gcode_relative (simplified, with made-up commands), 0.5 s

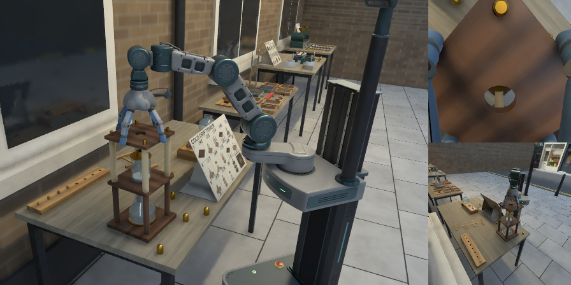R 652 -123 377, 0 0 -100, 76 65 0, 160, tips 0 -94 157, 94 0 157, 0 95 157, -95 0 157. Base. Camera 895 1017 835, -39 -84 -39, -92 40 6

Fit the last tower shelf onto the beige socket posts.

G91 G1 X0.0 Y0.1 Z-1.1
M100 (thumb) 1.0 -23.5 -7.6
M100 (index) 36.6 2.0 -9.1
M100 (middle) 2.5 31.6 -10.0
M100 (ring) -31.6 2.0 -10.7
